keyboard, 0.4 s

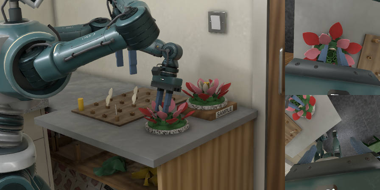R -69 324 1418, 0 100 0, 36 0 -93, 110. L 37 535 1622, -24 95 -20, -66 0 75, 28. Base. Camera 1472, -2 28 96, 100 6 0

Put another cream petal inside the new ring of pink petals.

L> r8 w1 z9
